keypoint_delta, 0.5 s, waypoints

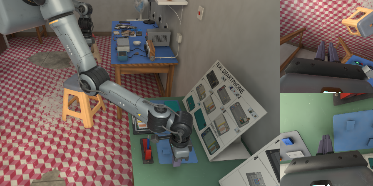R 161 675 486, 5 100 1, -10 0 99, 0. L -325 585 1259, 0 100 -1, -31 1 95, 15. Base. Camera 721, 2 58 82, 100 -3 0

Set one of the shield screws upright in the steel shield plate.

R377524467638448509637448518 L500500500 B500500500
